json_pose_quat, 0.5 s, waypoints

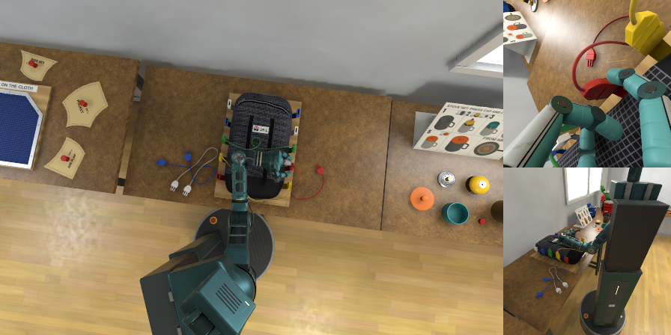R 404 330 165, 71 -29 -64, -60 24 -77, 52, tips 0 29 106, 32 18 157, -32 18 157. Base. Camera 205 205 1524, 2 12 -99, 96 -28 -1
{"arm": {"position": [0.404, 0.330, 0.165], "rotation": [0.233, -0.507, 0.751, -0.353], "gripper": 0.052, "thumb": [0.000, 0.029, 0.106], "index": [0.032, 0.018, 0.157], "middle": [-0.032, 0.018, 0.157]}, "base": [0.000, 0.000, 0.000]}

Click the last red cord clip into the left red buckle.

{"arm": {"position": [0.403, 0.330, 0.164], "index": [0.032, 0.019, 0.153], "middle": [-0.032, 0.018, 0.153]}}
